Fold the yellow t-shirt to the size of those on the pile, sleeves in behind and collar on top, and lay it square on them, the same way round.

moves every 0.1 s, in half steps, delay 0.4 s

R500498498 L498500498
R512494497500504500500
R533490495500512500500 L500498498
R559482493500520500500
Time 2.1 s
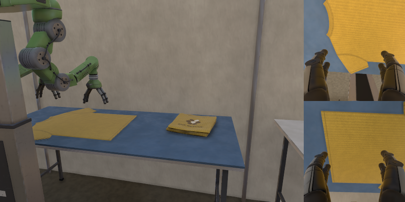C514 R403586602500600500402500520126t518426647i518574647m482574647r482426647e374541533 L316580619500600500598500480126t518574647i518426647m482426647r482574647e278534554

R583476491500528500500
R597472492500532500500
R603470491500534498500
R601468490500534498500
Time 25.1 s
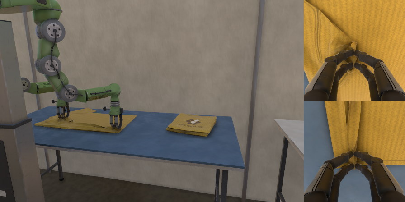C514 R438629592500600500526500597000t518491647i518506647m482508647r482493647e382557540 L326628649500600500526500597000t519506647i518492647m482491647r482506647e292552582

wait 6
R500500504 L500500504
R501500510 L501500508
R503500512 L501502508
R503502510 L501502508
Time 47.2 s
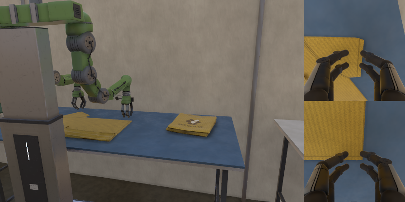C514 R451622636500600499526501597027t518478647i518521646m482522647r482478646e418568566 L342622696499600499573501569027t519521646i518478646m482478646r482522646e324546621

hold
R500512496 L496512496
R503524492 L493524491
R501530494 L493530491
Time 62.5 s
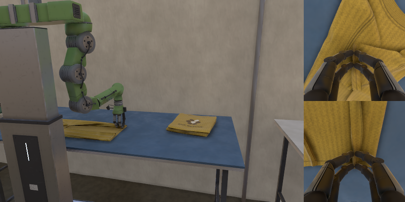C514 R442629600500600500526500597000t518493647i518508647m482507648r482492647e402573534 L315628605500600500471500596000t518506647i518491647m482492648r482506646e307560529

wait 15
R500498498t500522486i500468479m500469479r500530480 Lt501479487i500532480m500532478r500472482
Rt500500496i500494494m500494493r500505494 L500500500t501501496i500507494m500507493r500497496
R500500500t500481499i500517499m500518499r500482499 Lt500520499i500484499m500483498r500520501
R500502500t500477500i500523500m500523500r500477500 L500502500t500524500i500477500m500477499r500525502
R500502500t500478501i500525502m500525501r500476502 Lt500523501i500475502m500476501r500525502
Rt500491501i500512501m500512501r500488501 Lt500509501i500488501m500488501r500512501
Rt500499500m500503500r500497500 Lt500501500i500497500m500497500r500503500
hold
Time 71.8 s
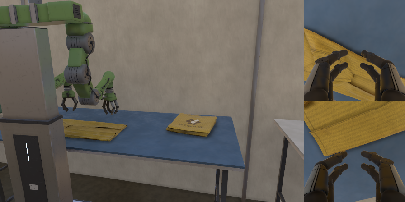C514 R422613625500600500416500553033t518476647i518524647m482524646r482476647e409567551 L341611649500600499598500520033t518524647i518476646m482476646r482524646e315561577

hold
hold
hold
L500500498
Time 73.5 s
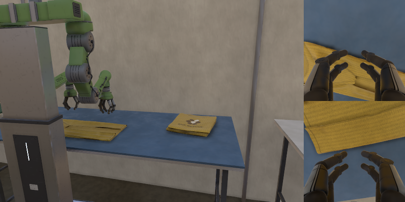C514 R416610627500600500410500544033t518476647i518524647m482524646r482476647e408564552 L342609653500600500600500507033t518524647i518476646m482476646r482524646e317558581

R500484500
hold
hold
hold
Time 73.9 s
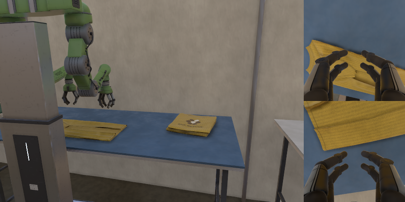C514 R416600627500600500410500544033t518476647i518524647m482524646r482476647e408553552 L342599653500600500600500507033t518524647i518476646m482476646r482524646e317547581

hold
hold
B498505500
B495513500
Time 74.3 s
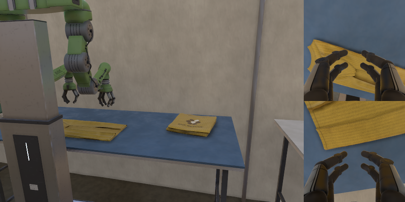C514 R416598627500600500410500544033t518476647i518524647m482524646r482476647e408551552 L342597653500600500600500507033t518524647i518476646m482476646r482524646e317545581

B491522499
L490498497 B488531499
B485540499
B482547500
B479553499
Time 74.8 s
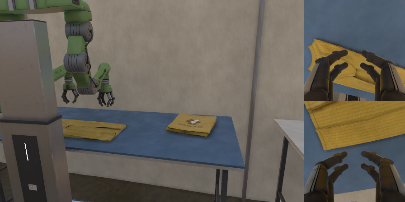C514 R415598626499600500410500544033t518476647i518524647m482524646r482476647e406551551 L341597653499600500600501507033t518524647i518476646m482476646r482524646e314545580

B477558499
B476561499
B476563499
B476563499
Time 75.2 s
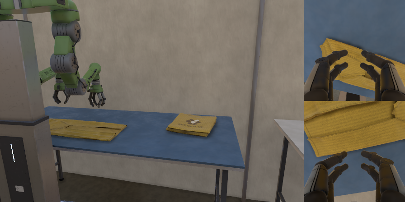C514 R397598623500600500411500545033t518476647i518524647m482524646r482476647e389551548 L323597649500600500600500507033t518524647i518476646m482476646r482524646e297545577

B476562499
B476560499
B478557498
B480551499
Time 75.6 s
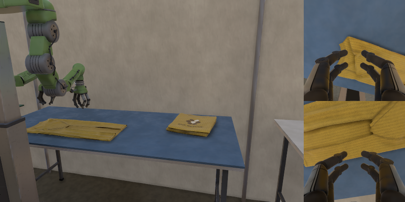C514 R370598618500600500411500545033t518476647i518524647m482524646r482476647e361551543 L296597645500600500600500506033t518524647i518476646m482476646r482524646e270545573

B483544499
B485537499
L506498499 B489529499
B492520500
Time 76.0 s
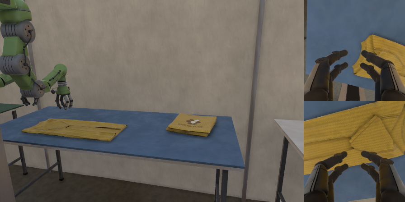C514 R342598613500600500411500545033t518476647i518524647m482524646r482476647e334551539 L269597640500600500600500506033t518524647i518476646m482476646r482524646e243545569

B496511500
hold
hold
hold
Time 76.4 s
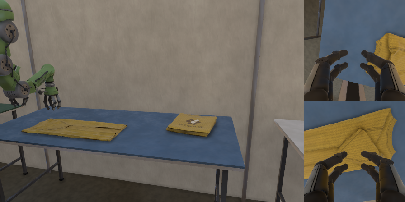C514 R325598610500600500411500546033t518476647i518524647m482524646r482476647e317551536 L251597637500600500600500506033t518524647i518476646m482476646r482524646e226545566

hold
hold
hold
hold
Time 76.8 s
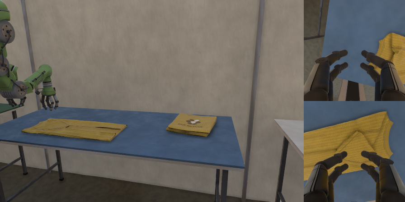C514 R323598610500600500411500546033t518476647i518524647m482524646r482476647e314551535 L249597637500600500600500506033t518524647i518476646m482476646r482524646e223545565

hold
hold
hold
Re500502500 Le500490500
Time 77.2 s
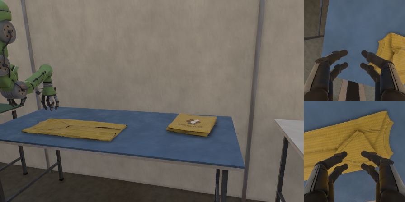C514 R323598610500600500411500546033t518476647i518524647m482524646r482476647e314551535 L249597637500600500600500506033t518524647i518476646m482476646r482524646e223545565

Re500504500 Le500480498
hold
hold
R489502493500498500500 L513502507500502500500
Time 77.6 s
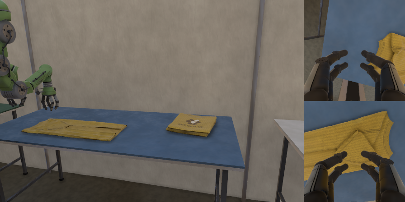C514 R323598610500600500411500546033t518476647i518524647m482524646r482476647e314551535 L249597637500600500600500506033t518524647i518476646m482476646r482524646e223545565

R473508486500496500500 L533504519500506500500
R456516478500494500500 L554510531500512500500
R442522473500492500500 L569516540502514500500
R434528470500490500500 L577522539502516498500
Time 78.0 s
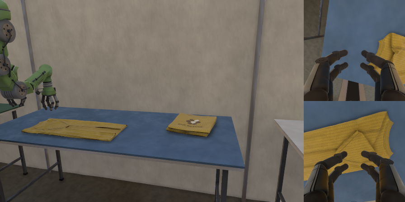C514 R323598610500600500411500546033t518476647i518524647m482524646r482476647e314552535 L249597637500600500600500506033t518524647i518476646m482476646r482524646e223543565

R434530472502488500500 L578526533502518498500
R436532477502488502500 L574528522502516498500
R438534479500490502500 L573530514502516498500
R439536483500492502500 L572536506502516498500
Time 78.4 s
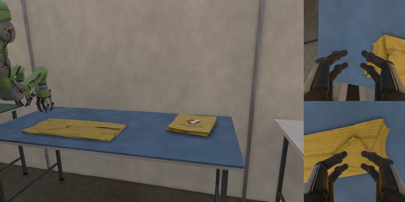C514 R314601606500600500409500542033t518476647i518524647m482524646r482476647e313553530 L259600643499600499600501498033t518524647i518476646m482476646r482524646e228542573

R439540485500492502500 L568542498502514498500
R439542487500492502500 L567548494502512498500
R443546489500492502500 L565552491502510498500
R453542492502492502500 L555548491502508496500
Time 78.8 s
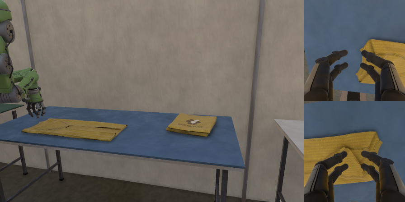C514 R300608601501600500406501534033t518476647i518524647m482524646r482476647e313555525 L276606649499600499599501486033t518524647i518476646m482476646r482524646e237540583

R464530495 L539538491502506496500
R478516496 L521522492
R492506497500500500500 L506506495e509480509
R498500498 Le505482506
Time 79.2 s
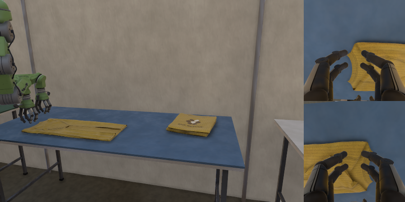C514 R288618598500600499404501528033t518476647i518525646m482524646r482476647e313557526 L290617649499600500597501477033t518524647i518476646m482476646r482524646e247537588

Le505484508
Le505484508
L500498500
R502504500 L502504498
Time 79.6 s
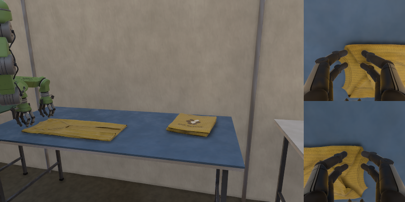C514 R283622597500600500404500526033t518476647i518525647m482524646r482476647e312558526 L296622648500600500597500474033t518524647i518476646m482476646r482524646e250536590

R504516498 L504516496
R506526499 L504524494
R506528499e500504500 L504526496500500500500e517484515
R504526498 L502528496e517486517
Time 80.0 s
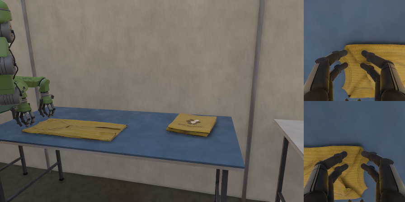C514 R283622597500600500404500526033t518476647i518525647m482524646r482476647e312558526 L296622648500600500597500474033t518524647i518476646m482476646r482524646e250536590

R500524496 L500524498
R500520498 L498518496
R498514498 L500510500
R498510498 L498510498
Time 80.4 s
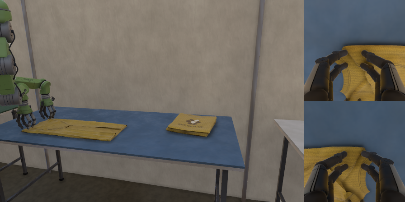C514 R284627598500600500404500526033t518476647i518525647m482524646r482476647e312558526 L297627647500600500597500474033t518524647i518476646m482476646r482524646e252535591

hold
hold
Lr500501500
Lt500501500r500502501
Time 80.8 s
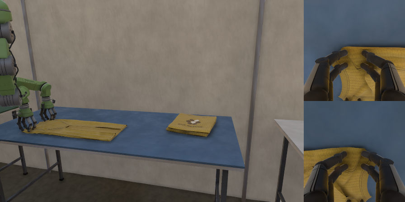C514 R284631597500600500404500526033t518476647i518524646m482524646r482476646e312559526 L298631647500600500597500474033t518524647i518476646m482476646r482524646e254533593

Rt500504500i500496500m500496500r500504500 Lt500496500i500504500m500504500r500497500
R502504498i500495500 L498504496i500505500
R504504496t500504500m500495500 L500504496t500496500m500504500r500496500
R504504496t500504500i500495500m500495500r500504500 L502504496t500495500i500505500m500505500r500496500
R504504496t500504500i500495500m500495500 L502504496i500505500
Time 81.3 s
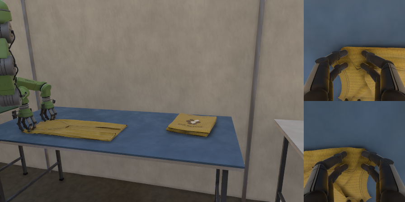C514 R284631597501600500404501526033t518476646i518524646m482524646r482476646e312559526 L298631647500600500597500474032t518524646i518476646m482476646r482524646e254533594

R504504496t500504501i500495500m500495500r500503501 L502504494t500496500m500505500r500497500
R504504496t500504501i500495500m500495500r500503501 L502504494t500496500i500505500m500505500r500497501
R506504497t500504500i500495500m500495500r500503501 L502504494t500496500i500505500m500505500r500497501
R506504497t500505500i500494500m500495500r500504500 L502504494t500496500i500505500m500505500r500497501
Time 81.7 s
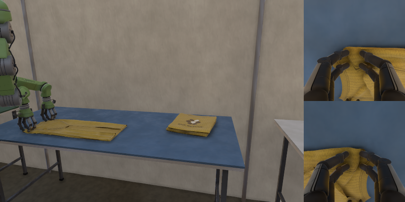C514 R285632597500600500404500526022t518481646i518519647m482519647r482480646e312559526 L299631647500600501597500474022t518518646i518481646m482481646r482519646e255533594

R506504497t500505500i500494500m500495500r500504500 L502504494t500496500i500505500m500505500r500496500
R506504497t500505500i500494499m500495500r500504500 Lt500495500i500506500m500505500r500496500
Rt500506500i500493499m500494500r500504500 L500504496t500495500m500505500r500496500
R502506496t500506500i500497499m500494500r500504501 L500504496t500495500i500507500m500506500r500496501
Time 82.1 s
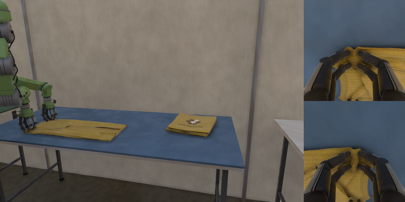C514 R286631597500600500404500526013t518485647i518515647m482514647r482484646e313559525 L300631647500600501597500474014t518514646i518484647m482487647r482515646e256532594

R502506496t500501499m500493499r500505500 Lt500494499i500502499m500506499r500495500
Rt500500499m500492499r500506500 Lt500494500m500507499r500495500
Rm500493499r500507499 Lt500494500m500508499r500494500
Rt500504498i500493497m500494497r500506497 L496506496t500494499r500494499
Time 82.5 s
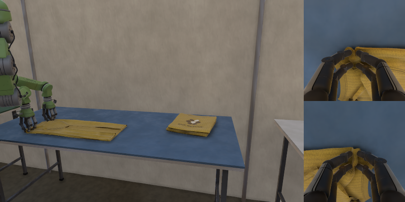C514 R287631597500600500404500526007t519490647i518513648m482510648r482487647e313559525 L301631647500600501597500474008t518510647i518487648m482491647r482511647e257531595

Rt500515494i500477490m500479488r500521489 Lt500498499m500504498r500493499
Rt500524487i500465479m500466476r500534478 Lt500497499m500506497
Rt500526484i500462474m500462471r500539473 Lt500489495i500515494m500518491r500486493
Ri500462475 Lt500479488i500529485m500532481r500473483
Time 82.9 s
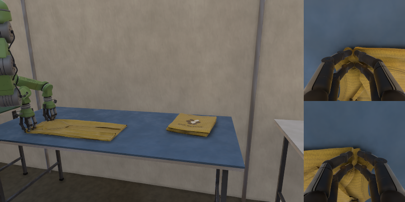C514 R287631597500600500404500526008t519489647i518514648m482506648r482489648e313559525 L301631647500600501597500474003t518505648i518486647m482493649r482508648e257531595

Rm500462472r500539474 Lt500471481i500539475m500542469r500463472
hold
Lt500473482
hold
R500502496 L494502496
R500496496 L497496494
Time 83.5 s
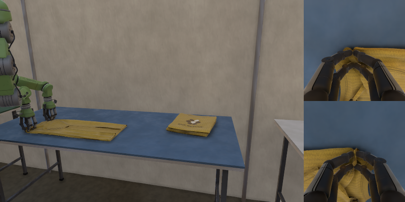C514 R287631597500600500404500526001t518493645i518510646m482505647r482490646e313559525 L301631647500600501597500474000t518503647i518488646m482495648r482504646e257531595

R502486496 L499486494
R506476495 L502474494
R508466495 L506464495
R508460495 L508458495
R508460495 L508458495
R508468495 L506466497
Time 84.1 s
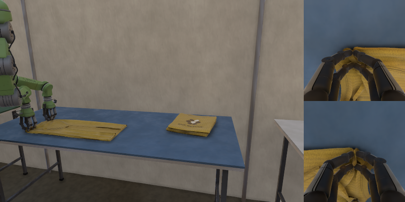C514 R288630597500600500404500526001t518493645i518510646m482505647r482489647e313559524 L301630646500600500597500474000t518503647i518488646m482495648r482504646e256532594

R504478496 L504476496
R502488500
L500496500
R498500498
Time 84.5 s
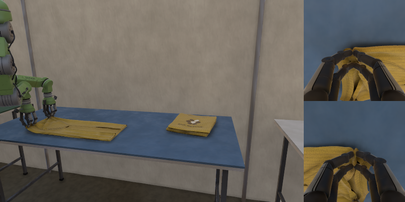C514 R290622596500600500404500526001t518493645i518510646m482505647r482489647e314558522 L303622646500600501597500474000t518503647i518488646m482495648r482504646e255533591

hold
hold
hold
hold
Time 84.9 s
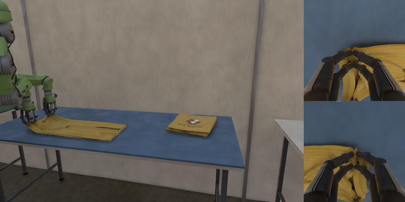C514 R291619596500600500404500526001t518493645i518510646m482505647r482489647e314558522 L304619645500600500597500474000t518503647i518488646m482495648r482504646e255532590

R496500498
hold
R498498498
hold
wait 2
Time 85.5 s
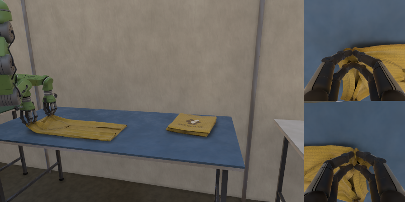C514 R290619596500600500404500526001t518493645i518510646m482505647r482489647e314558522 L304619646500600500597500474000t518503647i518488646m482495648r482504646e255532590

R500498498 L500496498
R502484496 L504482496
R508468497 L508466495
R512452495 L513452493
R515442493 L515444493
R517436493 L517436493
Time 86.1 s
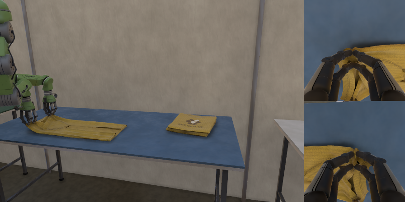C514 R291619595500600500404500526001t518493645i518510646m482505647r482489647e314558522 L304619645500600500597500474000t518503647i518488646m482495648r482504646e255532590

R519434494 L517434493
R519432494 L519430494
R519432494 L519430494
R519430494e498488506 L519430494e514462503
